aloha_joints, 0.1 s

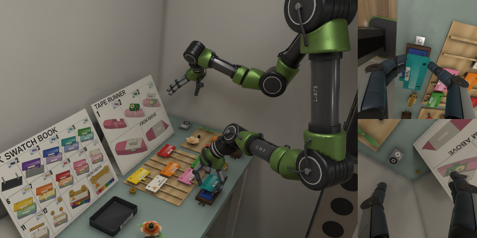R joints -2 15 88 -35 -103 -53, 617 -268 1032, 43 -4 -90, 53 82 22, 126, tips 0 -75 146, 12 74 147, -12 74 147. L joints -35 -27 106 -32 -51 -125, 308 118 882, 0 0 -100, 100 10 0, 42, tips 0 29 145, 12 -28 146, -12 -31 146. Torso joints 816. Base. Camera -7 1119 1675, 37 -81 -46, -88 -46 9
[-0.611, -0.475, 1.856, -0.566, -0.896, -2.183, 0.33, 0.000, 0.029, 0.145, 0.012, -0.028, 0.146, -0.012, -0.031, 0.146, -0.042, 0.263, 1.542, -0.610, -1.794, -0.920, 1.00, 0.000, -0.075, 0.146, 0.012, 0.074, 0.147, -0.012, 0.074, 0.147, 0.816, 0.000, 0.000, 0.000]

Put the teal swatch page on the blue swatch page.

[-0.611, -0.472, 1.840, -0.571, -0.886, -2.175, 0.21, 0.000, 0.018, 0.142, 0.012, -0.020, 0.144, -0.012, -0.022, 0.144, -0.042, 0.263, 1.543, -0.610, -1.794, -0.920, 1.00, 0.000, -0.075, 0.146, 0.012, 0.074, 0.147, -0.012, 0.074, 0.147, 0.816, 0.000, 0.000, 0.000]
